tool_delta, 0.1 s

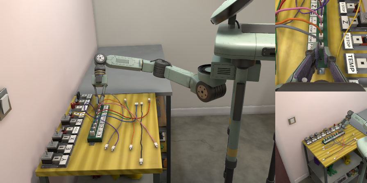R -244 688 1385, -1 77 -64, -100 0 2, 12. Base. Camera 754, -2 42 91, 100 5 0

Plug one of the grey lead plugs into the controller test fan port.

R497500503501500500488 B500500500
